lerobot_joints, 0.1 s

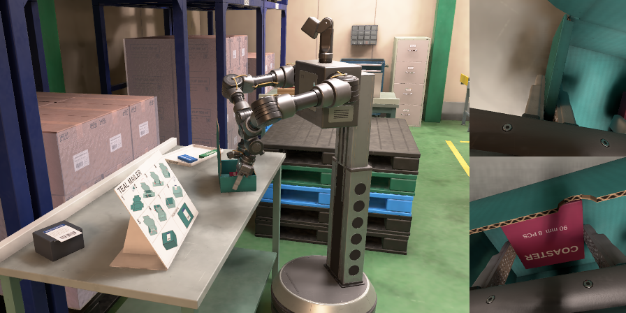R joints 87 -2 -120 99 -66 -19 21, 459 -29 881, 20 -3 -98, 17 99 0, 89. L joints 84 16 -119 106 -56 -38 -13, 512 117 878, 40 -6 -91, -14 -99 0, 9. Torso joints 829. Base. Camera 915 1908 1589, -21 -93 -30, -97 22 -1
{"right_j1.pos": 86.6, "right_j2.pos": -2.4, "right_j3.pos": -119.5, "right_j4.pos": 98.8, "right_j5.pos": -65.5, "right_j6.pos": -18.9, "right_j7.pos": 20.7, "right_grip.pos": 81, "left_j1.pos": 83.8, "left_j2.pos": 16.5, "left_j3.pos": -119.4, "left_j4.pos": 106.5, "left_j5.pos": -56.1, "left_j6.pos": -37.8, "left_j7.pos": -12.7, "left_grip.pos": 9, "t1.pos": 828.7, "forward.pos": 0.0, "left.pos": 0.0, "turn_left.pos": 0.0}

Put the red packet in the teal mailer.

{"right_j1.pos": 85.2, "right_j2.pos": -2.4, "right_j3.pos": -120.4, "right_j4.pos": 97.9, "right_j5.pos": -64.7, "right_j6.pos": -20.5, "right_j7.pos": 20.0, "right_grip.pos": 92, "left_j1.pos": 83.7, "left_j2.pos": 16.4, "left_j3.pos": -119.4, "left_j4.pos": 106.4, "left_j5.pos": -56.2, "left_j6.pos": -37.7, "left_j7.pos": -12.5, "left_grip.pos": 6, "t1.pos": 828.7, "forward.pos": -0.1, "left.pos": 0.0, "turn_left.pos": 0.0}
